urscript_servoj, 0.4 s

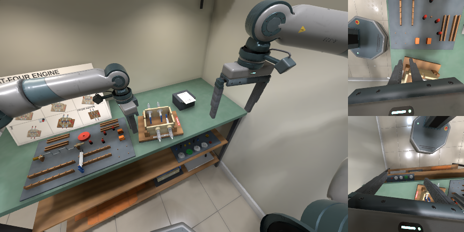R joints 119 60 -95 129 -66 97 -111, 431 -296 273, 0 0 -100, 0 100 0, 128. L joints 91 26 -90 103 92 -91 9, 576 71 114, -1 0 -100, 93 37 -1, 23. Torso joints 647. Base. Head -13 43. Camera 136 -21 577, 71 -17 -69, -23 -97 0
servoj([2.0841, 1.0535, -1.6525, 2.2454, -1.1449, 1.6938, -1.9331]) # right
rq_move(0) # right
servoj([1.5902, 0.4473, -1.5624, 1.8037, 1.5981, -1.5795, 0.1597]) # left
rq_move(209) # left
set_torso([0.647])
set_base([0.000, 0.000, 0.0000])
set_head([-0.2301, 0.7510])

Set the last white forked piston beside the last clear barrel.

servoj([1.5692, 0.6946, -1.5784, 1.9719, 1.5704, -1.5641, -0.6482]) # left
set_base([0.000, 0.000, 0.0002])
